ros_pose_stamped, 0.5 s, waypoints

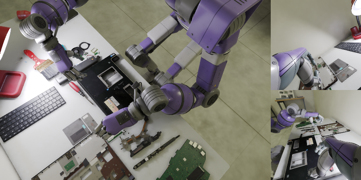R 493 -106 112, -57 14 -81, 46 87 -17, 60, tips 15 10 124, 21 84 125, 4 84 125, -12 85 121. L 582 163 103, 42 -13 -90, -89 11 -43, 11, tips 17 -28 106, 18 -64 107, 7 -44 74, -10 -40 65. Base. Camera 655 340 788, -35 -30 -89, -76 65 8
right_pose: {position: {x: 0.4931, y: -0.1059, z: 0.1123}, orientation: {x: -0.252, y: -0.917, z: 0.010, w: 0.310}}
right_gripper: {position: 0.0597}
right_thumb: {thumb_x: 0.0152, thumb_y: 0.0096, thumb_z: 0.1239}
right_index: {index_x: 0.0211, index_y: 0.0844, index_z: 0.1253}
right_middle: {middle_x: 0.0037, middle_y: 0.0842, middle_z: 0.1252}
right_ring: {ring_x: -0.0124, ring_y: 0.0850, ring_z: 0.1213}
left_pose: {position: {x: 0.5820, y: 0.1626, z: 0.1028}, orientation: {x: -0.639, y: 0.736, z: -0.193, w: 0.119}}
left_gripper: {position: 0.0108}
left_thumb: {thumb_x: 0.0174, thumb_y: -0.0281, thumb_z: 0.1058}
left_index: {index_x: 0.0179, index_y: -0.0641, index_z: 0.1070}
left_middle: {middle_x: 0.0065, middle_y: -0.0437, middle_z: 0.0736}
left_ring: {ring_x: -0.0098, ring_y: -0.0401, ring_z: 0.0654}
base: {forward: 0.0000, left: 0.0000, turn_left: 0.000}

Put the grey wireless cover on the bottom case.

right_pose: {position: {x: 0.5084, y: -0.1078, z: 0.1372}, orientation: {x: -0.428, y: -0.765, z: -0.024, w: 0.481}}
right_gripper: {position: 0.0600}
right_thumb: {thumb_x: 0.0153, thumb_y: 0.0095, thumb_z: 0.1239}
right_index: {index_x: 0.0211, index_y: 0.0841, index_z: 0.1250}
right_middle: {middle_x: 0.0039, middle_y: 0.0851, middle_z: 0.1259}
right_ring: {ring_x: -0.0124, ring_y: 0.0847, ring_z: 0.1213}
left_pose: {position: {x: 0.5860, y: 0.1324, z: 0.0860}, orientation: {x: -0.665, y: 0.730, z: -0.148, w: 0.057}}
left_gripper: {position: 0.0134}
left_thumb: {thumb_x: 0.0171, thumb_y: -0.0264, thumb_z: 0.1060}
left_index: {index_x: 0.0167, index_y: -0.0665, index_z: 0.1078}
left_middle: {middle_x: 0.0057, middle_y: -0.0436, middle_z: 0.0738}
left_ring: {ring_x: -0.0098, ring_y: -0.0401, ring_z: 0.0658}
base: {forward: 0.0000, left: 0.0002, turn_left: 0.000}
